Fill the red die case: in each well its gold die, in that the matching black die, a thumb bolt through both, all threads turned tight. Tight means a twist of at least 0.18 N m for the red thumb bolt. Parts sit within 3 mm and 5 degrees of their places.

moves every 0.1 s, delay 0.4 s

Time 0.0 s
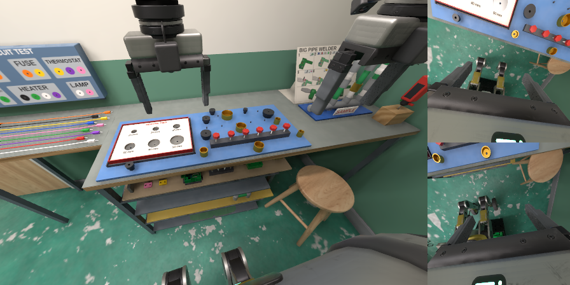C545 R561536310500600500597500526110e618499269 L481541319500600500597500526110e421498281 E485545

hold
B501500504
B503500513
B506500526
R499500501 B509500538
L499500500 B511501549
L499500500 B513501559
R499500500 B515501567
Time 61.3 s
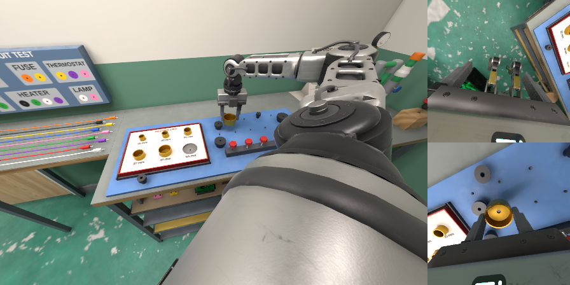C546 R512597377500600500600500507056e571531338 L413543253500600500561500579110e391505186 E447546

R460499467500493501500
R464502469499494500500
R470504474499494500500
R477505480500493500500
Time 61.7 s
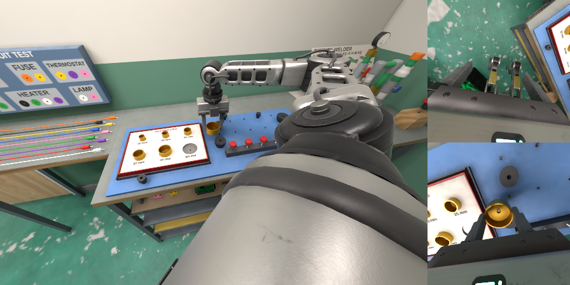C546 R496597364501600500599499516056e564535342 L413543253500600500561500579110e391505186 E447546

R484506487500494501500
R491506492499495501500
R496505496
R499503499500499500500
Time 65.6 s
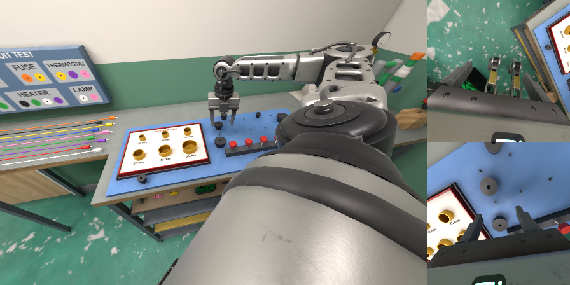C546 R510595371500600500600500500071e572531337 L413543253500600500561500579110e391505186 E447546

R540496528501510500500
R540496528500510500500
R539497528500510499500
R536498526500510500500
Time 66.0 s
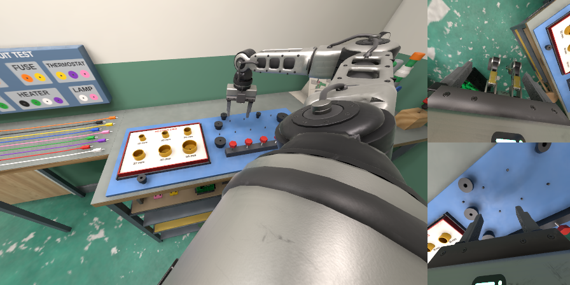C546 R530593384500600500598500482071e578527332 L413543253500600500561500579110e391505186 E447546

R532499523500510500500
R526501518501510499500
R519504514501509499500
R512505509500508500500
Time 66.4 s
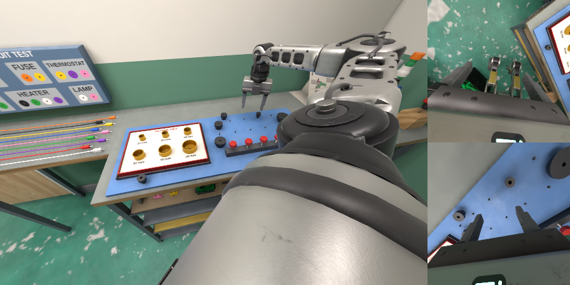C546 R552593398500600499595500468071e583528334 L418544254500600500560500580110e397506187 E447546

R506505504500506500500
R502503502
hold
R500500500500501500500
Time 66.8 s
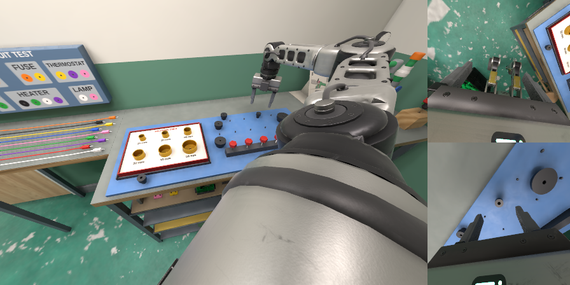C546 R561594404500600500589500455071e581529336 L418544254500600500560500580110e397506187 E447546

hold
hold
R499508499500500500468
R498516499
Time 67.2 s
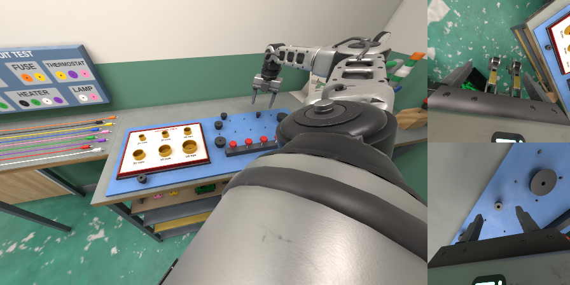C546 R561595405500600500588500452071e581529336 L418544254500600500560500580110e397506187 E447546

R499521499
R500522500
R500519500
R499515500
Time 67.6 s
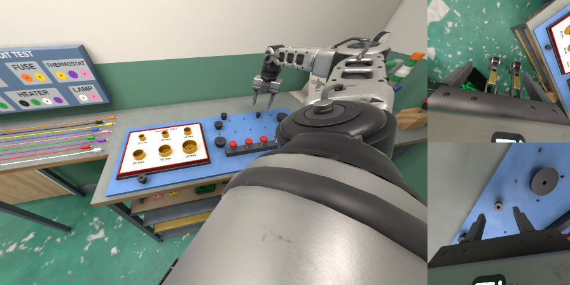C546 R561597405500600500588500452045e580529336 L418544254500600500560500580110e397506187 E447546

R500510500
R500506500
R500503500
hold
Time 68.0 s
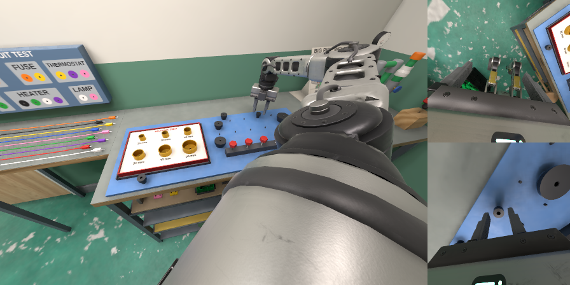C546 R561606404500600500588500452039e579531337 L418544254500600500560500580110e397506187 E447546

hold
R500500500500500500461
hold
hold
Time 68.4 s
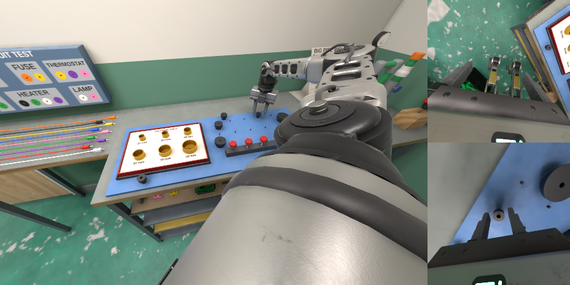C546 R561608404500600500588500452039e578532338 L418544254500600500560500580110e397506187 E447546

hold
R499498500
R498491499500499500500
R494483498500498500500
R480483493500497500500
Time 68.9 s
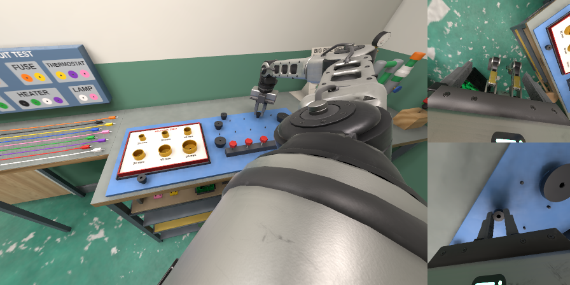C546 R561608404500600500588500452022e578532338 L418544254500600500560500580110e397506187 E447546

R467487489500496500500
R457492486500495500500
R452495484500495500500
R451496483500496500500
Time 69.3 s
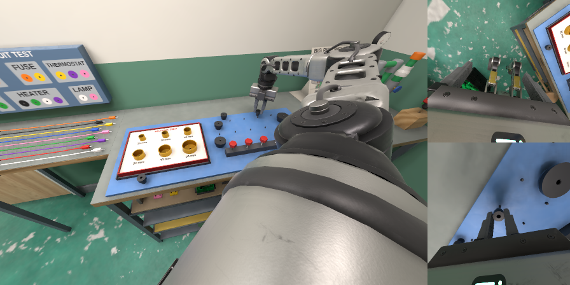C546 R558603404500600500589500454022e579531337 L418544254500600500560500580110e397506187 E447546

R451497484500496500500
R451497484500495500500
R451497484500495501500
R451497484500495501500
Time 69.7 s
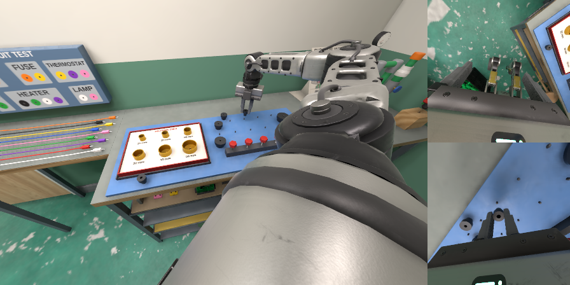C546 R537600397501600500592500461022e577531339 L418544254500600500560500580110e397506187 E447546

R451497483499495500500e475508514
R450497483499495500500
R451497484500495500500
R452498483500496500500
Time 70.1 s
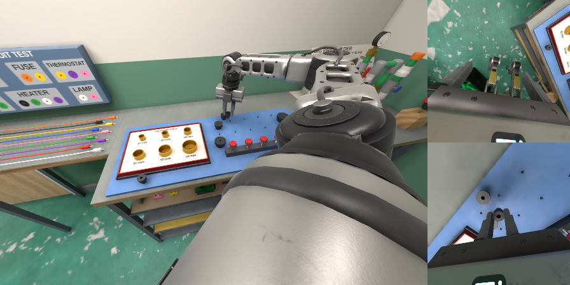C546 R515598390500600500595500468022e570536343 L418544254500600500560500580110e397506187 E447546

R451497484500496501500
R451497484500495501500
R451497484500495500500
R451496484500495500500
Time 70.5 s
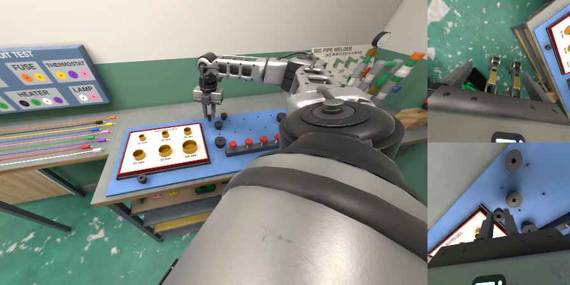C546 R493597382501600500597499474022e557540349 L418544254500600500560500580110e397506187 E447546

R451497484501496500500
R451497483501496500500
R451497483500495500500
R452497484500495501500
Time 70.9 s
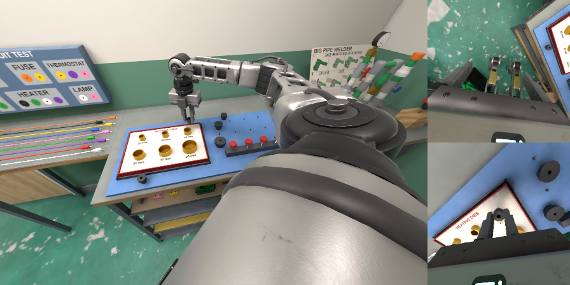C546 R474596376500600500598500481022e544542351 L418544254500600500560500580110e397506187 E447546

R452498484500495501500
R456499485500495500500
R460500487500495500500
R468502490500496501500
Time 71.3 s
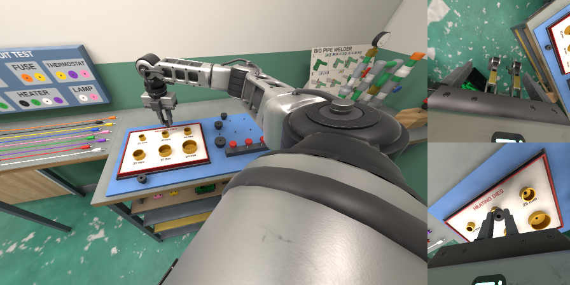C546 R450594368500600500599500489022e519544350 L418544254500600500560500580110e397506187 E447546

R477503492501496501500
R486505495501496500500
R492506498500497500500
R497504499
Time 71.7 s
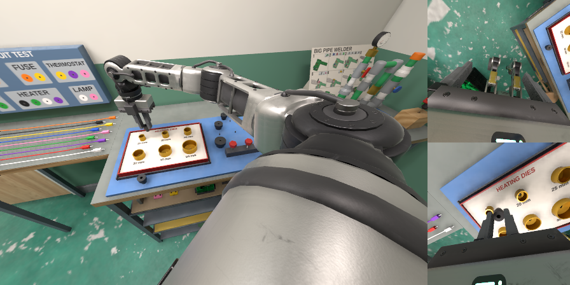C546 R432595363500600500600500496022e502543345 L418544254500600500560500580110e397506187 E447546

hold
hold
hold
hold
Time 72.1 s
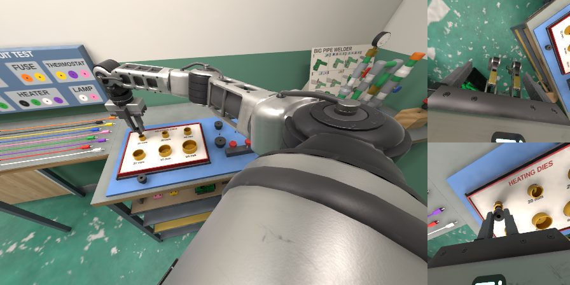C546 R428596361500600500600500500022e498543343 L418544254500600500560500580110e397506187 E447546

R500503500
R500507500
R500508500
R500508500
R500508500
R500508500
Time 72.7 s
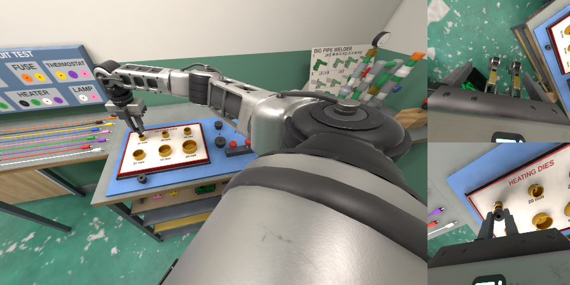C546 R428597361500600500600500500022e498544342 L418544254500600500560500580110e397506187 E447546

R500507500
R500506500
R500504500
hold
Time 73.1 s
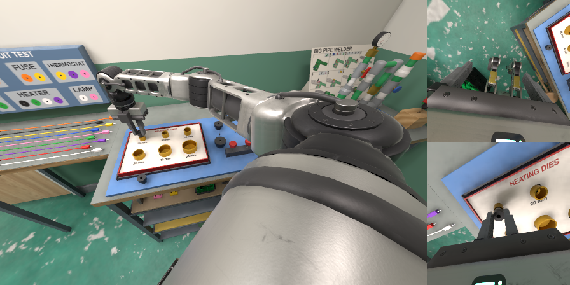C546 R428601361500600500600500500022e498545342 L418544254500600500560500580110e397506187 E447546

hold
R500501500500500500523
hold
R500500500
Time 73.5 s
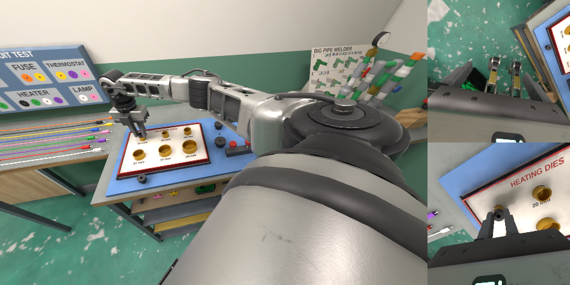C546 R428603361500600500600500500022e498546342 L418544254500600500560500580110e397506187 E447546

hold
R501494499500499500500
R501486496
R504483486500499500500
R509487472500498500500
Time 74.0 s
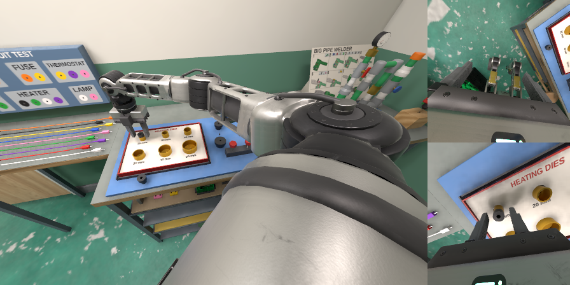C546 R428603361500600500600500500045e498547342 L418544254500600500560500580110e397506187 E447546

R514492461500497500500
R516495454
R517497451499498499500
R517498451499497499500
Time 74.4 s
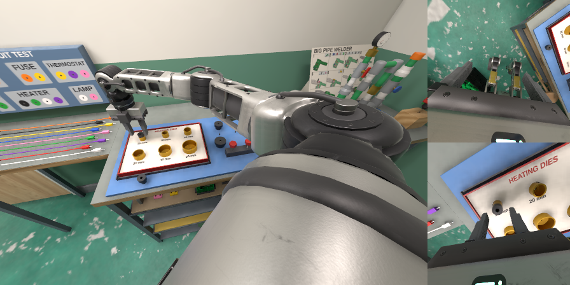C546 R429598357500600500600500502045e502545344 L418544254500600500560500580110e397506187 E447546

R516498453500497500500
R515498457500497500500
R513499463
R510500471499498499500
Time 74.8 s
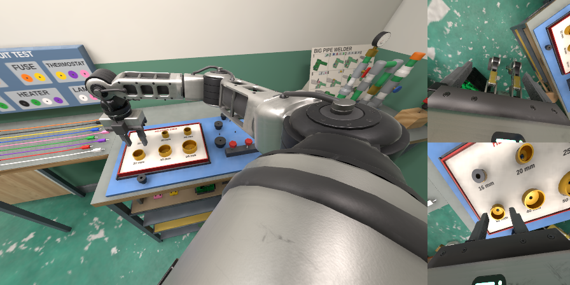C546 R436596337500600500600500506045e508547346 L418544254500600500560500580110e397506187 E447546

R507500479499497500500
R504500486
R502500493500499500500
hold
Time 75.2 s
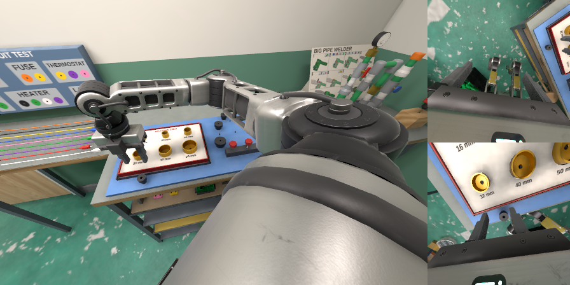C546 R442595319500600501600500509045e508548346 L418544254500600500560500580110e397506187 E447546

hold
hold
hold
hold
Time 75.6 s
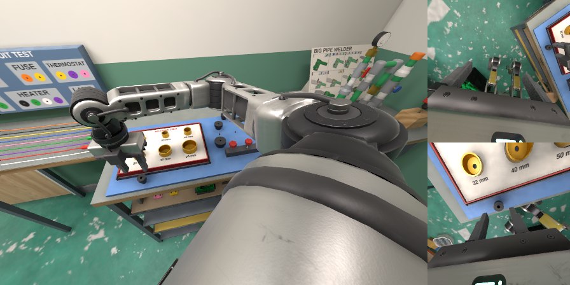C546 R444595314500600500599500512045e508549346 L418544254500600500560500580110e397506187 E447546

R500507499
R500516499
R500521500
R499521500
R500519500
R500515500
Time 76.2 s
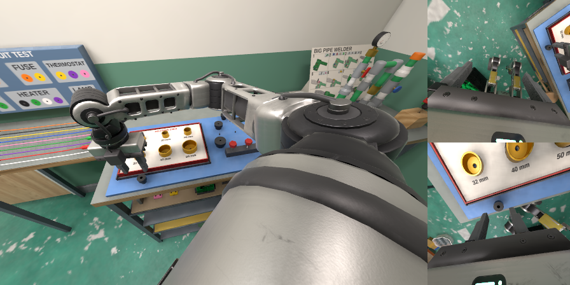C546 R444597314500600500599500512045e508550346 L418544254500600500560500580110e397506187 E447546

R500510500
R500506500
R500503500
hold
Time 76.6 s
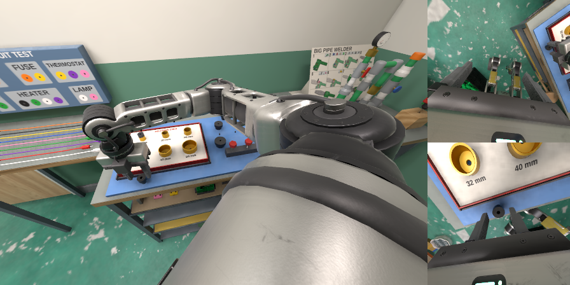C546 R444606314500600500599500512045e509554345 L418544254500600500560500580110e397506187 E447546

hold
R500500500499500500460
R500500500499500500460
R500500500500500500460
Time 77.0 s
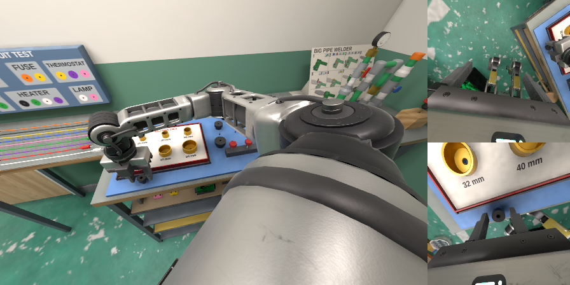C546 R444608314500600501599500512045e509555345 L418544254500600500560500580110e397506187 E447546

hold
R500500500500500500460
hold
R500498500
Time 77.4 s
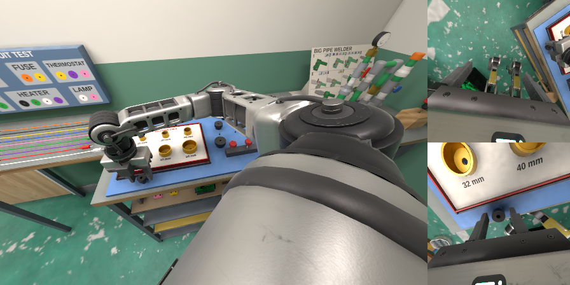C546 R444608314500600500599500512041e509555345 L418544254500600500560500580110e397506187 E447546

R500490500
R500481502
R501474511
R503472522
R505479534
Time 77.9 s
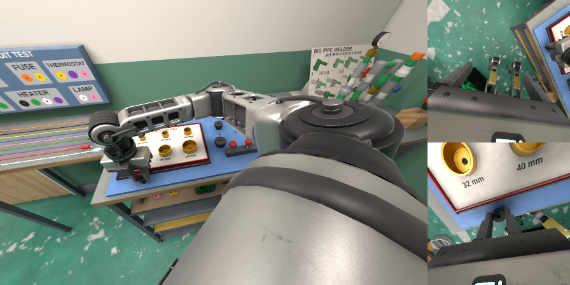C546 R444608314500600500599500512026e509554345 L418544254500600500560500580110e397506187 E447546

R506489543
R507496548
R507500549
R506502549
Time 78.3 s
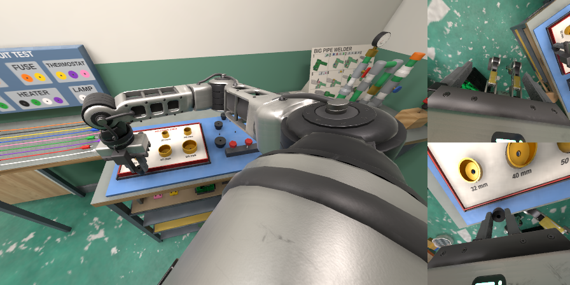C546 R445596320500600500599500512026e512548348 L418544254500600500560500580110e397506187 E447546

R506503548
R506503544
R505502539
R504501532
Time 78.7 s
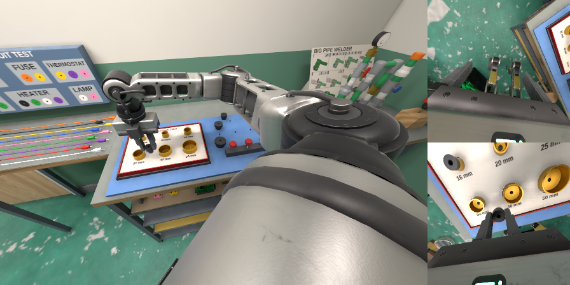C546 R448595341500600499599500512026e520546350 L418544254500600500560500580110e397506187 E447546

R504501524
R502501516
R501500510
R500500504
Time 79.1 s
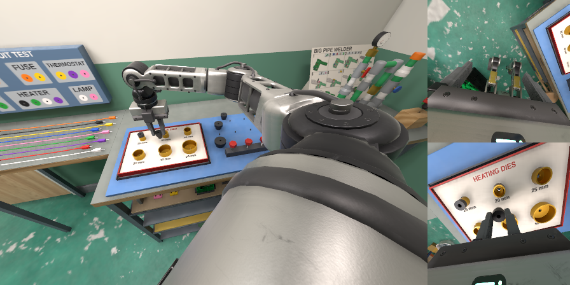C546 R450596360500600499599500512026e522545351 L418544254500600500560500580110e397506187 E447546

hold
hold
hold
hold
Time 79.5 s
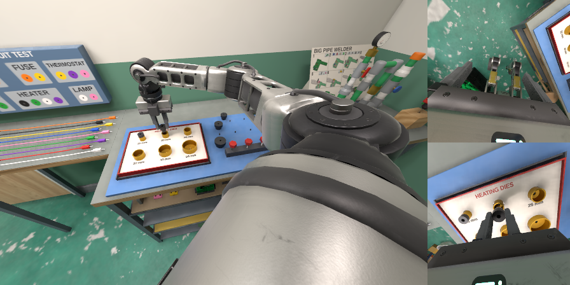C546 R451596366500600500599500512026e522544351 L418544254500600500560500580110e397506187 E447546

R500503499
R500507499
R500508500
R500508500
R500508500
R500508500
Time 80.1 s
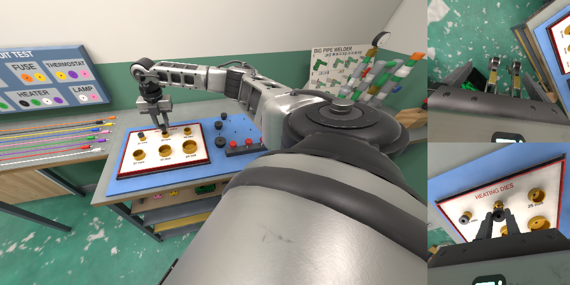C546 R451597366500600500599500512026e522545351 L418544254500600500560500580110e397506187 E447546

R500508500
R500506500
R500503500
hold
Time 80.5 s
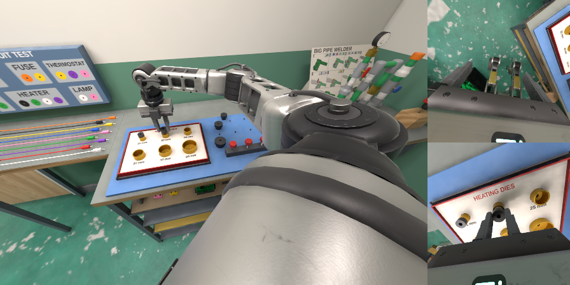C546 R451601366500600500599500512026e522546350 L418544254500600500560500580110e397506187 E447546

hold
R500500500500500500524
hold
hold
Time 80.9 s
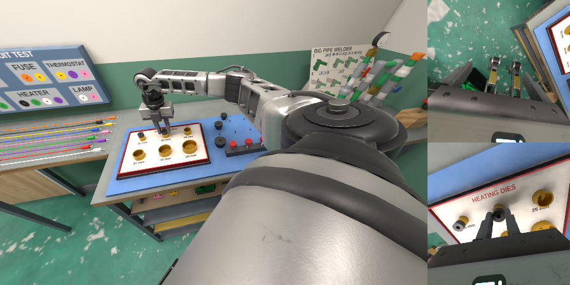C546 R451603366500600500599500512026e522547350 L418544254500600500560500580110e397506187 E447546

hold
R501495501
R502485501
R510479506500501500500
R523480513
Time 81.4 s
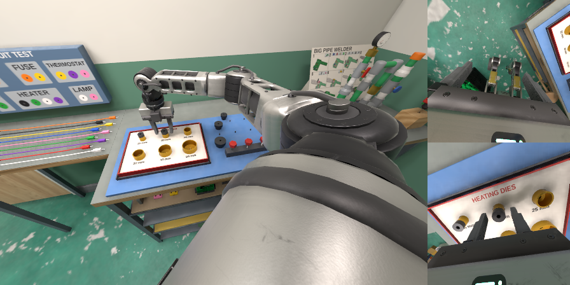C546 R451603366500600500599500512050e522547350 L418544254500600500560500580110e397506187 E447546

R536485520500502500500
R543492524500502500500
R546498526500502500500
R547501527500502500500
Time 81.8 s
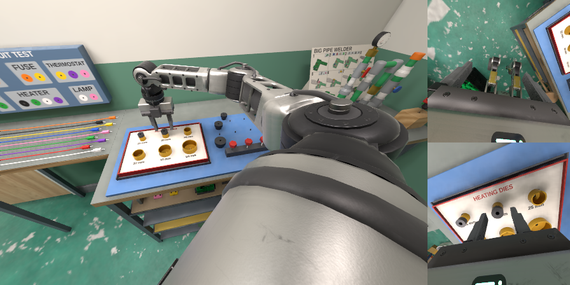C546 R453598367500600500599500511050e524545351 L418544254500600500560500580110e397506187 E447546

R548501527500502499500
R547501527500502499500
R547501527500502500500
R547502526500502500500
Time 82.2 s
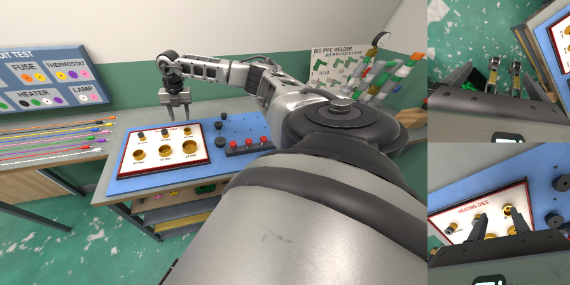C546 R471594377500600500600500509050e539542352 L418544254500600500560500580110e397506187 E447546

R545501525500502500500
R541501523500502500500
R535501519500502500500
R527500515500502499500
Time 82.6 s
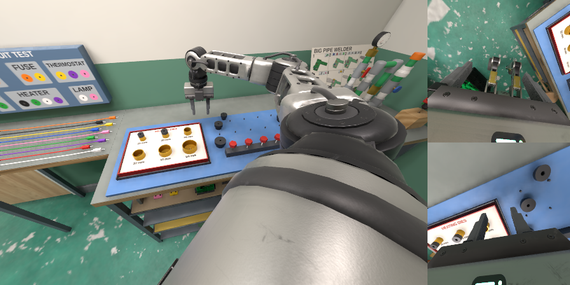C546 R495594390500600500600500505050e556539349 L418544254500600500560500580110e397506187 E447546

R519500511500502499500
R512500508
R507500504500501500500
hold
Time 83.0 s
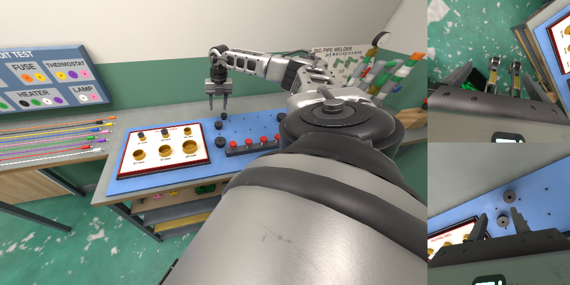C546 R510595398500600500600500503050e561538347 L418544254500600500560500580110e397506187 E447546

hold
hold
hold
hold
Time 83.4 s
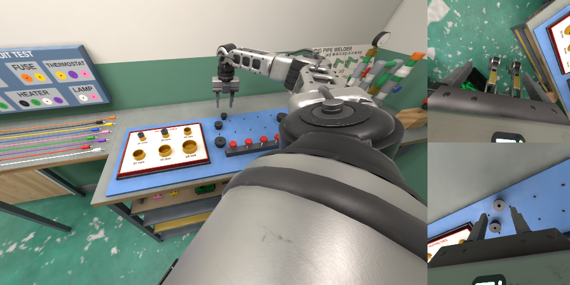C546 R517594402500600500600500500050e563537347 L418544254500600500560500580110e397506187 E447546

R500508500
R500516500
R500521500
R500522500
R500520500
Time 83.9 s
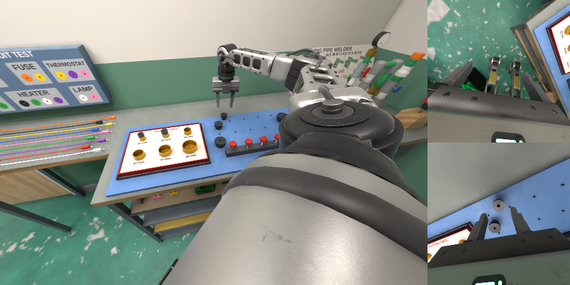C546 R516596402500600500600500500050e562538347 L418544254500600500560500580110e397506187 E447546

R500516500
R500510500
R500506500
R500503500
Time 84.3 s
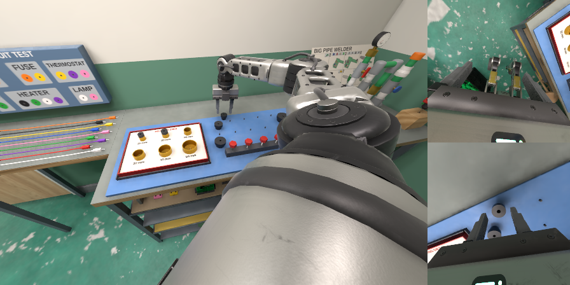C546 R516605402500600500600500500050e562540347 L418544254500600500560500580110e397506187 E447546

hold
hold
R500500500501500500460
R500500500501500500460
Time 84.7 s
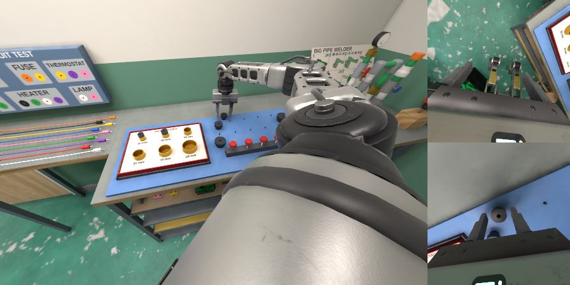C546 R516608402500600500600500500050e561541347 L418544254500600500560500580110e397506187 E447546

R501500500500500500460
R500500500500500500490
R500498500500500500490
R499491500500500500490
R497482498
